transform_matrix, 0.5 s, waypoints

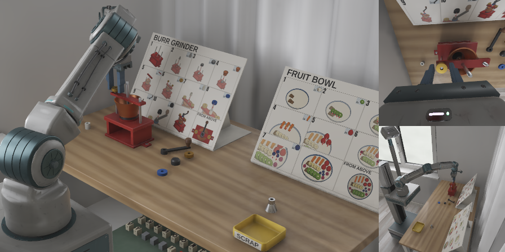R 596 380 160, 1 0 -100, 5 -100 0, 37. Camera -546 -1069 858, 65 64 -41, 70 -71 1
matrix: 0.999 0.052 0.005 0.596 0.052 -0.999 0.003 0.380 0.005 -0.002 -1.000 0.160; gripper: 0.037

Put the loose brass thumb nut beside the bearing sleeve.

matrix: 0.715 -0.699 0.006 0.596 -0.699 -0.715 -0.002 0.380 0.006 -0.002 -1.000 0.160
